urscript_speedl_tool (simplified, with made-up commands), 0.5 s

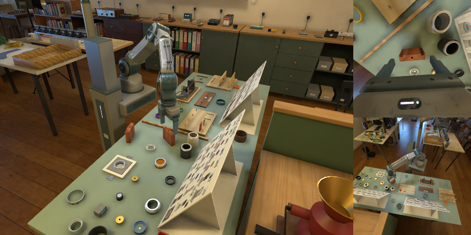R -26 588 833, 0 100 0, 57 0 -82, 96. Base. Camera 680, 1 54 84, 100 -2 0

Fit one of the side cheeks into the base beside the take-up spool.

speedl(in_tool([0.000, 0.001, 0.074, 0.00, 0.00, 0.00]), a=5)
rq_move(32)
set_base([0.000, 0.000, 0.000])
